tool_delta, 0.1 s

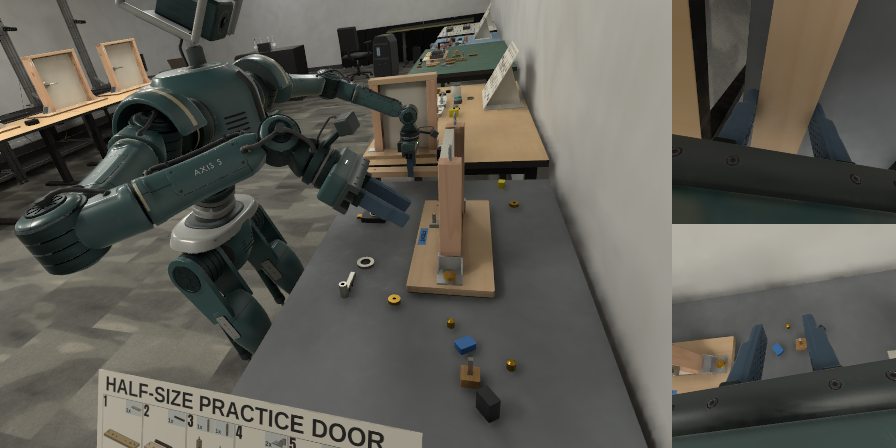R 57 282 538, 80 58 -16, -20 0 -98, 38. L 201 574 1392, 0 100 -1, -30 -1 -95, 49. Base. Camera 1378, -7 48 88, 99 14 0

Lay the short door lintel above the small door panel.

R500500500 L483516451500500500490 B500500500
